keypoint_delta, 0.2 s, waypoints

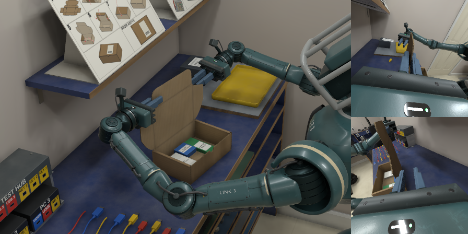R 37 855 1634, -72 25 -64, -66 0 75, 23. L -89 791 1412, 61 -1 79, 79 0 -61, 6. Base. Camera 1851, -2 52 85, 100 4 0

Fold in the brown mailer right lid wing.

R484500491498501503504500496 L500500499495500504504500497 B500500500
